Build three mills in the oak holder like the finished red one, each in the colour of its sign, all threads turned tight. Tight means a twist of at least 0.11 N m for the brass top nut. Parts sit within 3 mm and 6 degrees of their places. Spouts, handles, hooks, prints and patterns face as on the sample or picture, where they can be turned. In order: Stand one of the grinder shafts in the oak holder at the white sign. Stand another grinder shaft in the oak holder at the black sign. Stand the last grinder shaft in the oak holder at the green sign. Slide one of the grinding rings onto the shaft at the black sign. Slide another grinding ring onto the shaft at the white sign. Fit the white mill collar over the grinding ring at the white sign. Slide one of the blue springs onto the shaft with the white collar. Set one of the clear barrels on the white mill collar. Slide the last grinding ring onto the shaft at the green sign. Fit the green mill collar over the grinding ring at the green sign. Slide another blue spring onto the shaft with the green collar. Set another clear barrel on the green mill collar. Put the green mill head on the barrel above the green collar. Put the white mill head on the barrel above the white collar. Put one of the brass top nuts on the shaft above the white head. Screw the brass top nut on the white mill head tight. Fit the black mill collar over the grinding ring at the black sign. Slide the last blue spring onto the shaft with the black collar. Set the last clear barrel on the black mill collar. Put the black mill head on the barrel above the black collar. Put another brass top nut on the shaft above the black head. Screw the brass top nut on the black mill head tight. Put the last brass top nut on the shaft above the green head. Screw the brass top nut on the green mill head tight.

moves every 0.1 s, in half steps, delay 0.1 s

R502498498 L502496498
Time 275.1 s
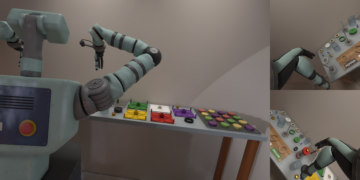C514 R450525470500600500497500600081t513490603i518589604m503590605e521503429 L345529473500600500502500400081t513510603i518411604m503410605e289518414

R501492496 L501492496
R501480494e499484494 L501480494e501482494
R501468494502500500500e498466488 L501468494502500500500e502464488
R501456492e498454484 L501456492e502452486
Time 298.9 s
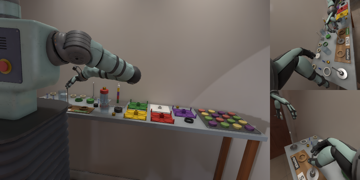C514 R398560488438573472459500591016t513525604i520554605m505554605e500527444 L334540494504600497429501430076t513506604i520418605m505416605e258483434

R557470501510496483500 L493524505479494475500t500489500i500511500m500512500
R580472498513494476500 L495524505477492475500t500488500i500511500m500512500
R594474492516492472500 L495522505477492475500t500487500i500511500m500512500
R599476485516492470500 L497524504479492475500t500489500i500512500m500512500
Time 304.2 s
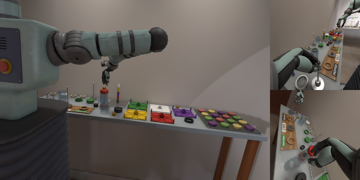C514 R460548479500600500445500583016t513525604i520554605m505554605e521486407 L342565498547573451428500431000t513467605i520453606m506454606e263512448

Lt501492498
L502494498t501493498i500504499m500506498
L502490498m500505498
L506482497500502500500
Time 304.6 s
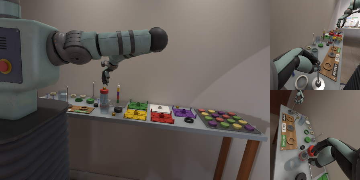C514 R460548479500600500445500583016t513525604i520554605m505554605e521486407 L342564498547573451428500431000t513467605i520454605m505455606e263512448

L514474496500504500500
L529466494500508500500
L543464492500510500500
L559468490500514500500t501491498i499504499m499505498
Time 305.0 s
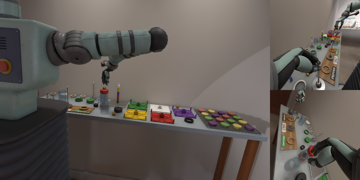C514 R460548479500600500445500583016t513525604i520554605m505554605e521486407 L346559498545573449425500434000t513467605i521454605m506455606e264511449

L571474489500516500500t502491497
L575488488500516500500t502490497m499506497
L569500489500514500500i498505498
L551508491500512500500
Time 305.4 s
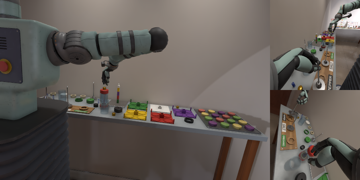C514 R460548479500600500445500583016t512525604i520554605m505554605e521486407 L361556495538573443417499444000t513466605i521453606m505455606e270513458

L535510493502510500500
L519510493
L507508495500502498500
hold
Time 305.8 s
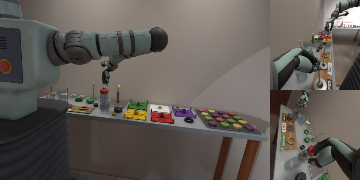C514 R460548479500600500445500583016t512525604i520554605m505554605e521486407 L368558494535573441414500449000t512466605i520454606m505455606e276516463

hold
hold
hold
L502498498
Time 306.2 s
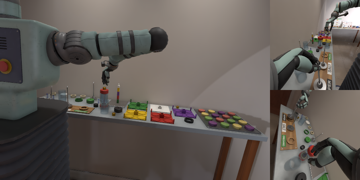C514 R460548479500600500445500583016t512525604i520554605m505554605e521486407 L368559494535573441414500449000t512466605i520454606m505455606e277517463

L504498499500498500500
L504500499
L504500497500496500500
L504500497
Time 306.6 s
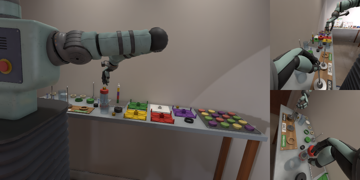C514 R460548479500600500445500583016t513525604i520554605m505554605e521486407 L369559494536573442415500447000t512466605i520454606m505455606e277517464

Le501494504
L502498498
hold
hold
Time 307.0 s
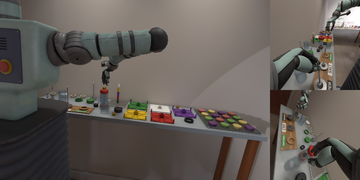C514 R460548479500600500445500583016t513525604i520554605m505554605e521486407 L370560494536573442415500447000t512466605i520454606m505455606e277517464

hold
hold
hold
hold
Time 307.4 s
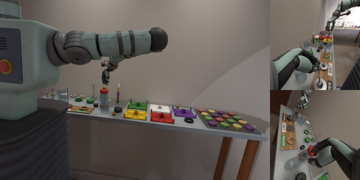C514 R460548479500600500445500583016t513525604i520554605m505554605e521486407 L370560494536573442415500447000t512466605i520454606m505455606e277517464

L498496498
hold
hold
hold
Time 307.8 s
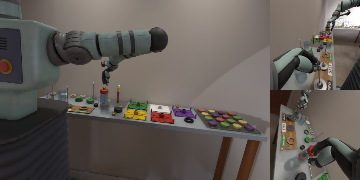C514 R460548479500600500445500583016t513525604i520554605m505554605e521486407 L370560494536573442415500447000t512466605i520454606m505455606e277517464

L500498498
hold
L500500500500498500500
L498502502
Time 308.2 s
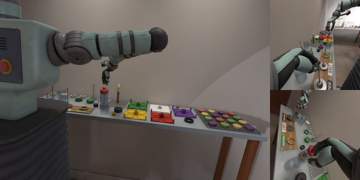C514 R460548479500600500445500583016t513525604i520554605m505554605e521486407 L370560495537573442415500447000t512466605i520454606m505455606e277517464

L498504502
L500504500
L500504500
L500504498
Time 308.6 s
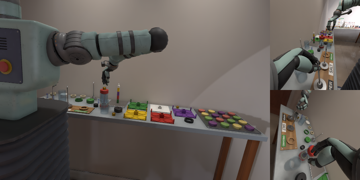C514 R460548479500600500445500583016t513525604i520554605m505554605e521486407 L370561495537573442416500446000t512466605i520454605m505455606e277518464

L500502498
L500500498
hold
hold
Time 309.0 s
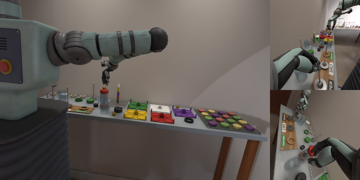C514 R460548479500600500445500583016t513525604i520554605m505554605e521486407 L370562495537573442416500446000t512466605i520454605m505455606e278518464

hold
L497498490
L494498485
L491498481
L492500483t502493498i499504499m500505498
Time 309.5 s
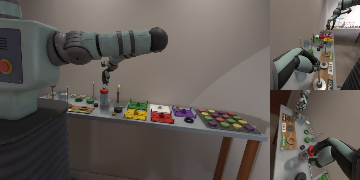C514 R460548479500600500445500583016t513525604i520554605m505554605e521486407 L369563493537573442416500446000t512466605i520454605m505455606e276518463

L494498489t501498499i500501499m500502499
Lt500501500i500499500m500499500
Lt500501500i500498500
Lt500501500i500498500m500498500
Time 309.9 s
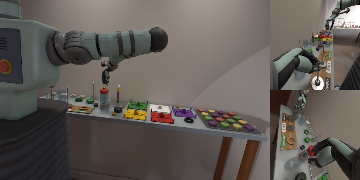C514 R460548479500600500445500583016t513525604i520554605m505554605e521486407 L368563492537573442416500446002t512468605i520453605m505454606e275518462

Lt500502500i500497500m500497500
Lt500506500i500495500m500494500
Lt500508499i500493500m500492499
Lm500494499
L500498498t501503500i500498500
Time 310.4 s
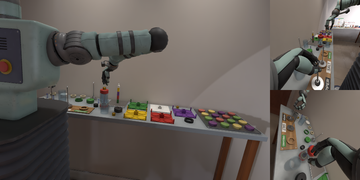C514 R460548479500600500445500583016t513525604i520554605m505554605e521486407 L368563492537573442416500446011t512472605i520448606m505449606e275518462

Lt501501500
Li500501500
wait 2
L500484498
L502470500
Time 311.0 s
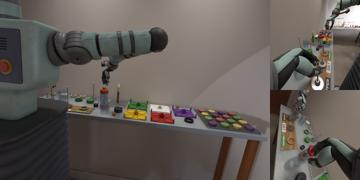C514 R460548479500600500445500583016t513525604i520554605m505554605e521486407 L368563492537573442416500446017t513475605i520446605m505445605e275518462

L507464505502494500500
L516464516502488500500
L535468534500480500500
L553474552500472500500
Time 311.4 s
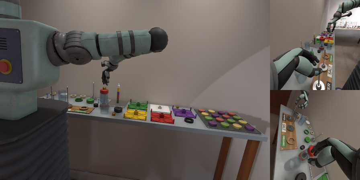C514 R460548479500600500445500583016t512525604i520554605m505554605e521486407 L370556494539573444418500442017t513475605i520446605m505445605e275514463

L565480562500466500500
L567484566500464500500
L569486568502464500500
L569488568502462500500
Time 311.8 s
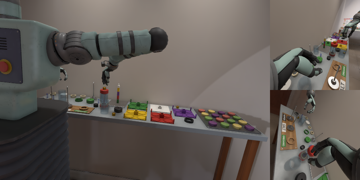C514 R460548479500600500445500583016t513525604i520554605m505554605e521486407 L384552507551573454434499425017t513475605i520446605m505445605e284511472

L569492566502462500500
L569494566502464500500
L569498568502464500500
L567502568502462500500
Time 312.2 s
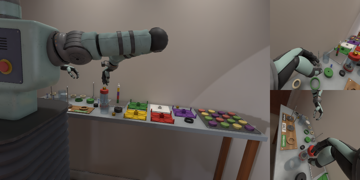C514 R460548479500600500445500583016t513525604i520554605m505554605e521486407 L400551523561573469456499410017t513475605i520446605m505445605e298506481

L565508564502464502500
L560514559502466502500
L542520541502472500500
L523522523502480500500
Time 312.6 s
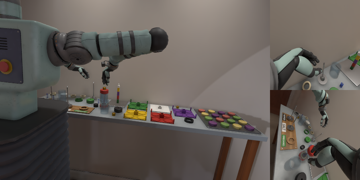C514 R460548479500600500445500583016t512525604i520554605m505554605e521486407 L415553537566574486480499402017t513475605i520446605m505445605e316510486

L507514509
hold
hold
hold
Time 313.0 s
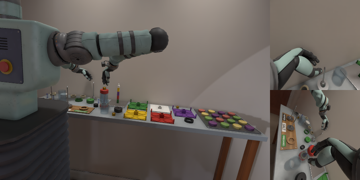C514 R460548479500600500445500583016t512525604i520554605m505554605e521486407 L418556541567574492489500401017t513475605i520446605m505445605e321514486

L506506497
L516514496
L520522495
L522528495
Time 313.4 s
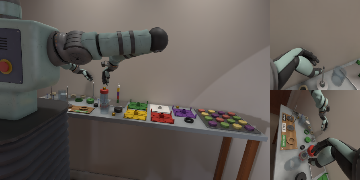C514 R460548479500600500445500583016t513525604i520554605m505554605e521486407 L420558541567574492489500401017t513475605i520446605m505445605e323516486

L520526495
L514520496e522510497
L506510497e514502498
Le506500499
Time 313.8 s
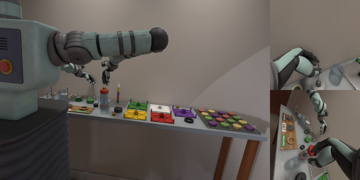C514 R460548479500600500445500583016t512525604i520554605m505554605e521486407 L425564540567574492488500401017t513475605i520446605m505445605e328519485

hold
L497496496t500497500i500503500m500503500
Lt500495500i500506500m500505500
hold
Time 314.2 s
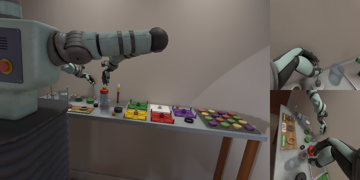C514 R460548479500600500445500583016t512525604i520554605m505554605e521486407 L425565540567574492489500401015t513474605i520447606m505447605e328519485

Lt500495500i500506500m500505500
Lt500495500i500506500m500505500
Lt500495500i500506500m500505500
Lt500495500i500505500m500505500
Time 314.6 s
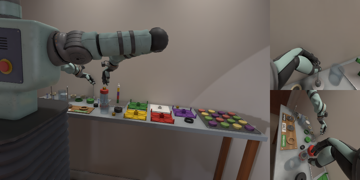C514 R460548479500600500445500583016t512525604i520554605m505554605e521486407 L425565540567574492489500401002t513468605i520454606m505453605e328519485

Lt500499499i499503499m500501499
Lt500494498i499504498m500501499
Lt500492497i498505498m500501499
Lt501490497i499503499m500502499
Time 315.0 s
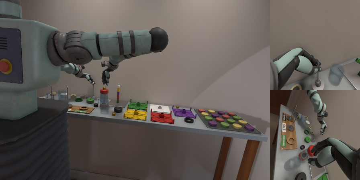C514 R460548479500600500445500583016t513525604i520554605m505554605e521486407 L425564540567574492489500401000t512469605i520457606m505456604e328519485

Lt501491497
Li500502499m500501499
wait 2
L498494498
L497488496
L499476490
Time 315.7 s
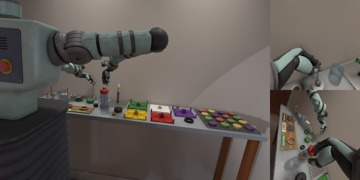C514 R460548479499600500445500583016t513525604i520554605m505554605e521486407 L425564540567574492489500401000t512469605i520457606m505456604e328519485

L498466482500502498500
L496460466500504498500
L493456450500504500500t503492497i499501499
L493458430500506500500
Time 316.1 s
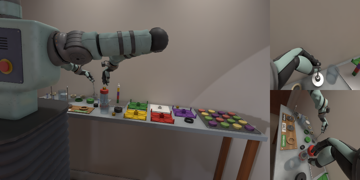C514 R460548479499600500445500583016t513525604i520554605m505554605e521485407 L425557535567573491487500401000t511469605i520458605m505455604e325517486

L493464414500508500500e466492498
L493476404500510500500e467498496
L493488398500510500500e473510493
L492498396498508498500e477518491
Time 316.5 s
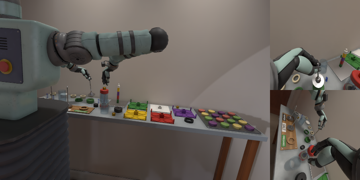C514 R460548479499600500445500583016t512525604i520554605m505554605e521486407 L423551516567574488482501402000t512469604i520458606m505455604e317516485

L493506398498508498500
L494514406500508500500t504491498i500501499
L495518416500508500500
L495520434498508500500
